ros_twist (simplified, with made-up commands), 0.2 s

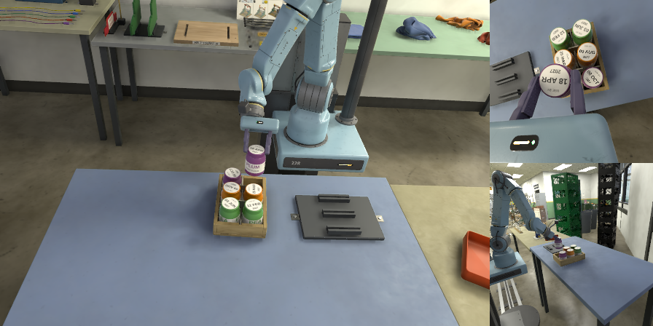R 402 -245 174, 76 -9 -64, -12 -99 -1, 47. Camera 1249 -327 803, -78 7 -63, 3 100 7

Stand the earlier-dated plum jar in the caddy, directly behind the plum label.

twist: {linear: {x: 0.002, y: 0.001, z: 0.003}, angular: {x: 0.00, y: 0.00, z: 0.00}}
gripper: {position: 0.038}
